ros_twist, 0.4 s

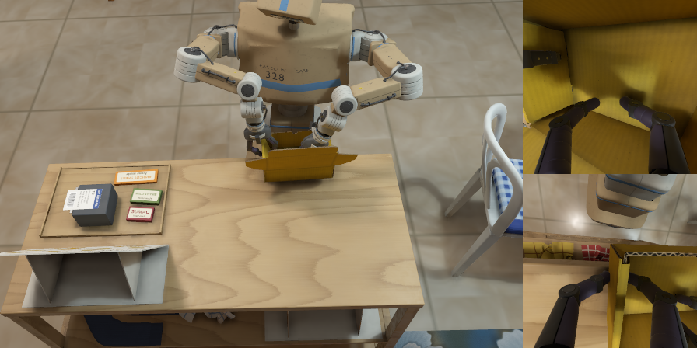R 377 -90 870, -2 10 -100, -15 98 10, 18, tips 0 -5 144, 0 29 145. L 418 46 867, 10 -41 -91, -21 88 -42, 29, tips 0 23 146, 0 -23 146. Base. Camera 1399 56 2163, -58 -9 -81, -10 99 -4

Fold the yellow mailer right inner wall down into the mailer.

right_twist: {linear: {x: 0.000, y: 0.000, z: 0.000}, angular: {x: 0.00, y: 0.00, z: 0.00}}
right_gripper: {position: 0.000}
right_thumb: {thumb_x: 0.000, thumb_y: 0.000, thumb_z: 0.000}
right_index: {index_x: 0.000, index_y: 0.000, index_z: 0.000}
left_twist: {linear: {x: 0.000, y: 0.000, z: 0.000}, angular: {x: 0.00, y: 0.00, z: 0.00}}
left_gripper: {position: 0.043}
left_thumb: {thumb_x: 0.000, thumb_y: -0.002, thumb_z: -0.003}
left_index: {index_x: 0.000, index_y: 0.000, index_z: 0.000}
cmd_vel: {linear: {x: 0.000, y: 0.000}, angular: {z: 0.000}}
